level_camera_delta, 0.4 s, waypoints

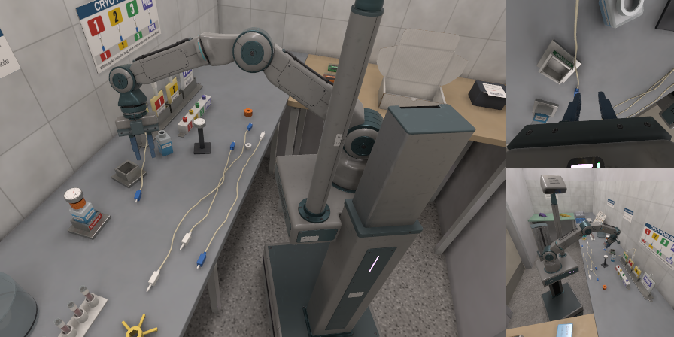R -306 606 695, 10 95 -30, 96 -1 29, 32. Base. Camera 711, 2 69 73, 100 -3 0

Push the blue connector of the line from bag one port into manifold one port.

R481541429475522495500 B500500500
